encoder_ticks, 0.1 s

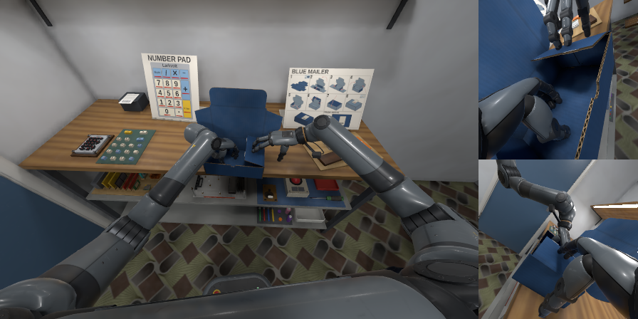R joints 22 54 -20 102 105 -60 -55, 558 -168 949, 12 37 -92, 23 89 39, 96, tips 17 -13 122, 29 107 123, 6 107 124, -13 40 67. L joints 34 15 -32 88 42 -70 -10, 604 -8 879, -4 -5 -100, -61 79 -2, 47, tips 17 -15 123, 26 -78 125, 6 -79 124, -13 -40 67. Torso joints 682. Base. Head -6 49. Camera 123 -8 1433, 65 -6 -76, -10 -100 0
2301,2664,1826,3214,3244,1362,1418,96,17,-13,122,29,107,123,6,107,124,-13,40,67,2433,2220,1685,3053,2522,1252,1939,47,17,-15,123,26,-78,125,6,-79,124,-13,-40,67,682,0,0,2048,1983,2610

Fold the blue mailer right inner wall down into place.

2335,2687,1761,3246,3138,1377,1492,96,17,-13,122,29,106,123,6,109,124,-13,40,66,2434,2216,1681,3026,2531,1258,1929,57,17,-11,123,26,-78,124,6,-89,127,-13,-40,67,681,0,0,2048,1981,2610
